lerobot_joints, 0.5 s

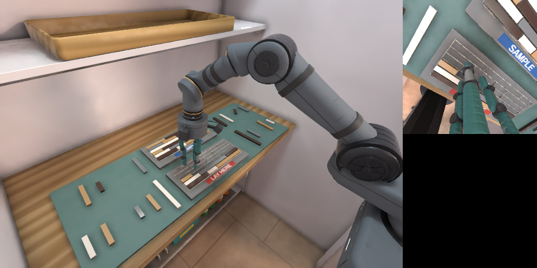R joints 5 -18 51 78 -13 61 -86, 643 98 67, -3 4 -100, 99 -16 -4, 38. Torso joints 750. Camera 256 472 612, 54 -58 -61, -71 -70 4
{"j1.pos": 5.3, "j2.pos": -18.3, "j3.pos": 51.0, "j4.pos": 78.0, "j5.pos": -13.2, "j6.pos": 61.4, "j7.pos": -86.3, "grip.pos": 30, "t1.pos": 749.9}

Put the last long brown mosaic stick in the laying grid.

{"j1.pos": 13.2, "j2.pos": -12.4, "j3.pos": 51.0, "j4.pos": 77.8, "j5.pos": -7.8, "j6.pos": 55.4, "j7.pos": -82.3, "grip.pos": 30, "t1.pos": 749.9}
